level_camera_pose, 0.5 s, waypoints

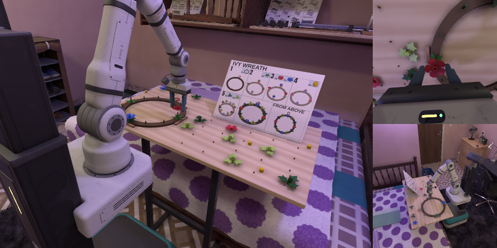R -23 414 943, 0 100 1, -84 0 54, 53. Base. Camera 506, 2 47 88, 100 -4 0
R494603486500600501416500554053 B500500500

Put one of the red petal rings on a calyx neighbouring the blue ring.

R494607486500600501416500554047
